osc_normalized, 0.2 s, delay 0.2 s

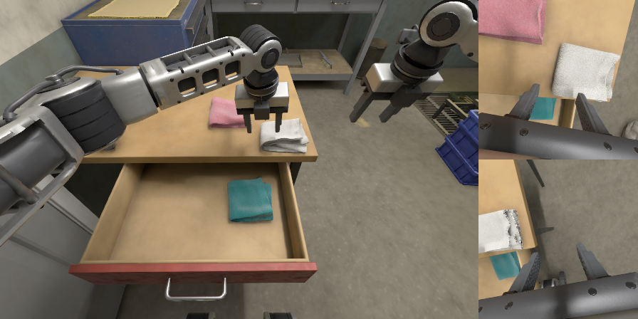R 508 -295 932, 23 2 -97, 2 -100 -1, 60. L 538 -62 875, 18 -13 -98, -8 -99 11, 60. Base. Head 0 49. Camera 118 0 1228, 66 0 -75, 0 -100 0

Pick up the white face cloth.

[0.000, 0.000, 0.000, 0.000, 0.000, 0.000, -0.09, 0.047, -0.022, -0.005, -0.006, 0.018, -0.017, -0.10, 0.000, 0.000, 0.000, 0.000, 0.000]
